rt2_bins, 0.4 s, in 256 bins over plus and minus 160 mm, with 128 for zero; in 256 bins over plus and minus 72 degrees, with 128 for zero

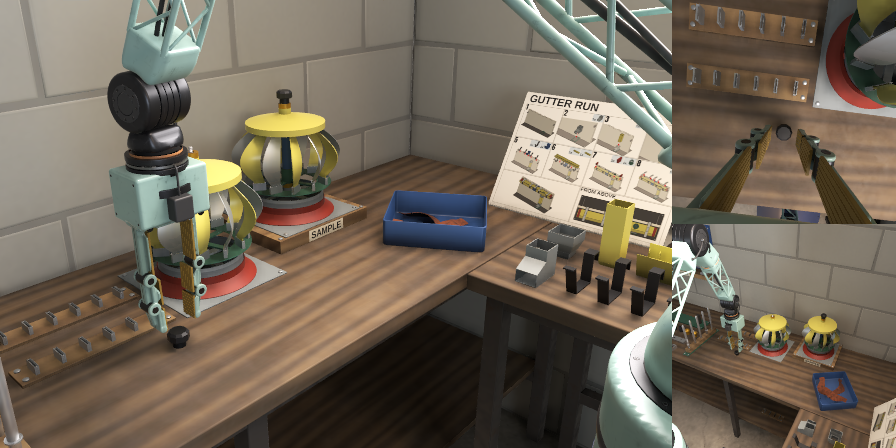R 780 136 849, 1 0 -100, -1 -100 0, 49. Base. Camera -42 624 1371, 64 -67 -38, -73 -69 -1

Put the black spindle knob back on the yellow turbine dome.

0 127 128 121 128 128 128 184 128 128 128
